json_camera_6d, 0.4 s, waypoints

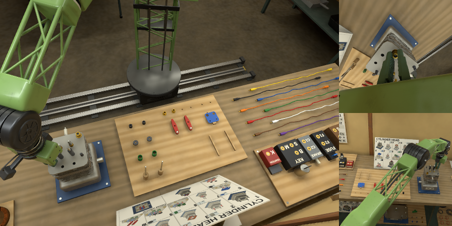R -361 154 661, -9 53 84, -96 -26 6, 12. Base. Camera 864, 9 -53 -85
{"arm": {"position": [-0.361, 0.154, 0.661], "rotation": [-0.252, 0.808, -0.532, -0.963, -0.261, 0.060], "gripper": 0.012}, "base": [0.000, 0.000, 0.000]}

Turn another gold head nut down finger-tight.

{"arm": {"position": [-0.361, 0.153, 0.661], "rotation": [-0.792, 0.477, -0.382, -0.604, -0.704, 0.374], "gripper": 0.000}, "base": [0.000, 0.000, 0.000]}
